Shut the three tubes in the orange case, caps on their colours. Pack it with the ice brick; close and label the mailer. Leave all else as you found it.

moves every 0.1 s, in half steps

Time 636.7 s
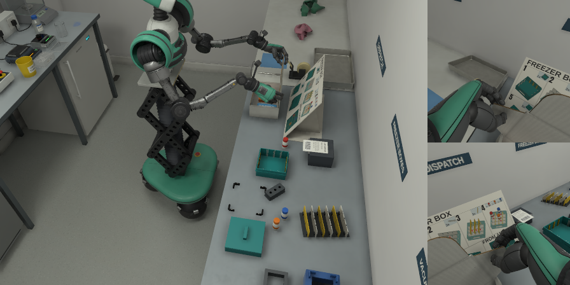C545 R567787614562564545558500419011t515533625i524559625m507557626r490540566l479539559e444787596 L582787687538564433413500450012t515468624i524441625m506441626r490460566l478460559e471784746

Rt500499500i500496500 Li500505500
Ri500496500 Lt500501500i500505500m500499499
Ri500495500 Li500505500
Ri500495500 Lt500499500i500502500m499501500
Rt500507498i499499499m500497498 Lt501489497i499503498m499506498r500500499l501500499
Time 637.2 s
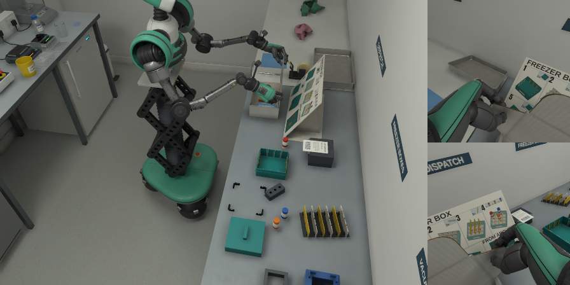C545 R567787614562564545558500419009t515532625i524552625m506559626r490540566l479539559e444787596 L582787687538564433413500450009t515467624i524447625m506439625r490460566l478460559e471784746

Rt502517494i498496497m500492496r500501498l500500498 Lt502481493i498506496m499509496r500500497l501500497
Rt503526490i498492495m500488494r500500497l501500497 Lt501485495i499504498m500507497
Rt503524491i498491496m499487494 Li499504499m500508497r500500497
Rt503521491r500500497l501501497 Lt502486495i498506498m500509496r500500497l500500498
R496498499500506500500i498491496m499486494r500500497e500498498 L498498502500494500500t503484494i498508496m499510495l500500498
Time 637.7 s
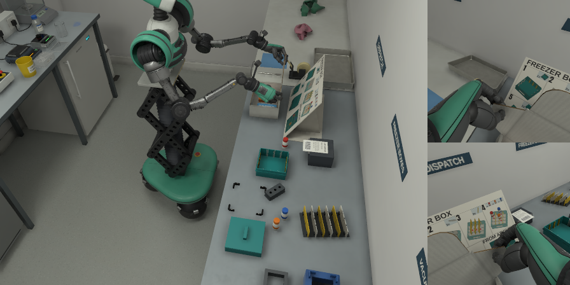C545 R567787614562564545558500419000t514539623i523551624m506557625r490540563l479539556e444787596 L582787687538564433413500450001t515461623i523449624m506442625r490460563l479460556e471784746

R494500501500514500500i498490495m500486493l500500498e500498498 L492500500500484500500t503482493i498509496m499511495r500500497l500500498
R491500504500522500500r500500497l500500498e503500505 L488500499500478500500t504479491i498509495m499511494r500499497l501499498
R489500506500524500500e504502511 L488500499500474500500i498509496l501499498
R488498508500526500500t504520492i497491496r500501497l500501498e506500509 L488500497500474500500t504479491i498510496m500513494r500499497l500499498
R490498510500526500500e511496504 L485500495500474500500l500499498
